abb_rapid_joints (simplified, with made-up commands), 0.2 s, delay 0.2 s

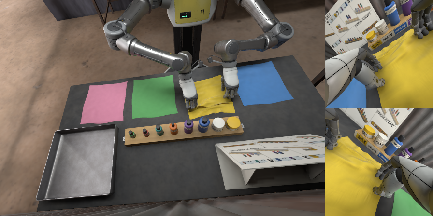R joints 83 48 -80 94 -121 63 -114, 673 -86 16, 0 0 -100, 99 12 0, 30, tips 15 27 134, 25 74 135, 7 74 135, -12 75 131. L joints 57 40 -60 117 33 -96 83, 641 98 16, 0 0 -100, -99 -11 0, 30, tips 15 -28 134, 25 -74 135, 6 -74 135, -11 -75 132. Torso joints 635. Base. Camera 1118 -180 759, -50 -8 -86, 6 99 -12
T_ROB_R: MoveAbsJ [82.9,48.3,-80.0,94.1,-121.4,62.8,-113.9], v10, fine, tool0;
T_ROB_R: g_MoveTo 30.4;
T_ROB_R: Set_thumb [14.7,27.2,134.3];
T_ROB_R: Set_index [25.2,73.6,135.1];
T_ROB_R: Set_middle [6.8,74.0,135.1];
T_ROB_R: Set_ring [-11.5,74.6,131.4];
T_ROB_L: MoveAbsJ [57.1,40.3,-60.4,117.3,33.2,-95.8,83.3], v10, fine, tool0;
T_ROB_L: g_MoveTo 29.8;
T_ROB_L: Set_thumb [14.8,-27.7,134.0];
T_ROB_L: Set_index [24.7,-73.6,135.3];
T_ROB_L: Set_middle [6.1,-73.9,135.0];
T_ROB_L: Set_ring [-11.3,-74.5,131.6];
Set_torso [635.3];
Set_base [0.0,0.0,0.0];

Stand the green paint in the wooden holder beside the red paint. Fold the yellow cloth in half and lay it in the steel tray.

T_ROB_R: MoveAbsJ [82.8,48.5,-80.1,94.8,-121.7,63.0,-113.3], v20, fine, tool0;
T_ROB_R: g_MoveTo 8.2;
T_ROB_R: Set_thumb [16.1,44.7,129.9];
T_ROB_R: Set_index [24.2,64.5,133.1];
T_ROB_R: Set_middle [6.3,69.4,134.1];
T_ROB_R: Set_ring [-11.5,69.0,131.4];
T_ROB_L: MoveAbsJ [56.9,40.3,-60.5,117.8,33.2,-96.2,83.6], v20, fine, tool0;
T_ROB_L: g_MoveTo 9.0;
T_ROB_L: Set_thumb [16.1,-44.1,129.9];
T_ROB_L: Set_index [23.8,-64.6,133.3];
T_ROB_L: Set_middle [6.6,-69.3,134.0];
T_ROB_L: Set_ring [-11.3,-68.4,131.7];
